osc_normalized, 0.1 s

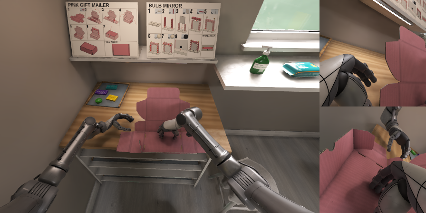R 595 -28 778, 0 0 -100, 14 99 0, 53, tips 13 17 133, 25 87 135, 6 86 135, -11 87 131. L 662 209 805, 1 -87 -49, -99 6 -14, 53, tips 13 -16 134, 25 -86 136, 7 -86 136, -12 -86 132. Base. Head 2 45. Camera 134 5 1492, 71 3 -70, 4 -100 0

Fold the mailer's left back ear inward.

[0.000, 0.000, 0.000, 0.000, 0.000, 0.000, -0.03, 0.000, 0.000, 0.000, 0.000, 0.000, 0.000, 0.000, 0.000, 0.000, 0.000, 0.000, 0.000, 0.097, -0.051, -0.016, 0.016, -0.032, -0.031, -0.07, 0.000, 0.000, 0.000, 0.000, 0.000, 0.000, 0.000, 0.000, 0.000, 0.000, 0.000, 0.000, 0.000, 0.000, 0.000, 0.000, 0.000]
